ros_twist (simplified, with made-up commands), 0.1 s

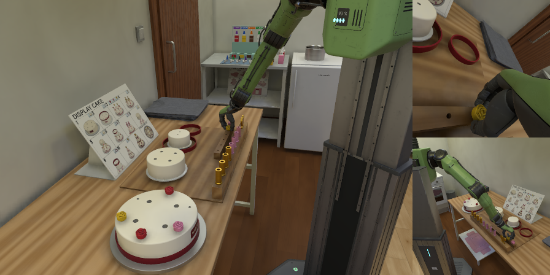R -26 -628 55, -18 -1 -98, 7 -100 0, 25, tips 15 26 124, 24 65 126, 7 66 125, -10 40 65. Base. Camera 856 431 676, -52 -73 -44, -81 59 -3

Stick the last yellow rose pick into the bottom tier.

twist: {linear: {x: 0.000, y: 0.000, z: 0.000}, angular: {x: 0.00, y: 0.00, z: 0.00}}
gripper: {position: 0.008}
thumb: {thumb_x: 0.000, thumb_y: -0.017, thumb_z: 0.000}
index: {index_x: 0.001, index_y: 0.016, index_z: -0.009}
middle: {middle_x: 0.000, middle_y: -0.018, middle_z: 0.000}
ring: {ring_x: 0.000, ring_y: 0.000, ring_z: 0.000}
cmd_vel: {linear: {x: 0.000, y: 0.000}, angular: {z: 0.00}}
